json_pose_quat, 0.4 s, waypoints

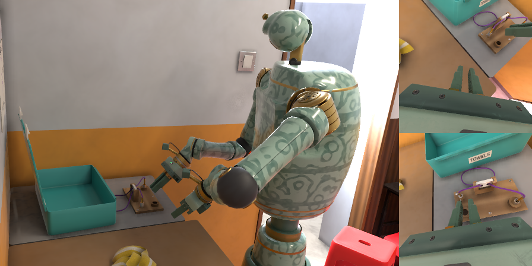R 466 -107 77, 68 24 -69, 34 -94 0, 14. L 385 78 80, 58 -34 -74, -50 -87 1, 14. Base. Camera 440 1208 695, -9 -95 -29, -99 6 9
{"right": {"position": [0.466, -0.107, 0.077], "rotation": [0.068, -0.907, -0.157, -0.385], "gripper": 0.014}, "left": {"position": [0.385, 0.078, 0.080], "rotation": [0.096, 0.902, -0.238, 0.349], "gripper": 0.014}, "base": [0.000, 0.000, 0.000]}

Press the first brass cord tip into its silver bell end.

{"right": {"position": [0.476, -0.239, 0.076], "rotation": [0.064, -0.910, -0.158, -0.377]}}
